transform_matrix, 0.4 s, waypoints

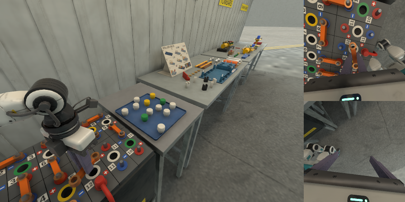R 302 -527 208, 0 0 -100, 0 -100 0, 128. L 396 169 78, -1 0 -100, -48 -88 0, 17. Base. Camera 158 -11 465, 83 -11 -54, -13 -99 0
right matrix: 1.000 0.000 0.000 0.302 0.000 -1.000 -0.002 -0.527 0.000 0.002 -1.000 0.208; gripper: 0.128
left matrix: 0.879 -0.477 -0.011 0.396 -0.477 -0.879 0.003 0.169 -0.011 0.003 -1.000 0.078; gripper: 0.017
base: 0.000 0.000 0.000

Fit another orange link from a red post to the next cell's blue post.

right matrix: 1.000 0.000 0.000 0.302 0.000 -1.000 0.000 -0.527 0.000 0.000 -1.000 0.208
left matrix: 0.695 -0.719 0.001 0.434 -0.719 -0.695 0.003 0.060 -0.001 -0.003 -1.000 0.079; gripper: 0.000
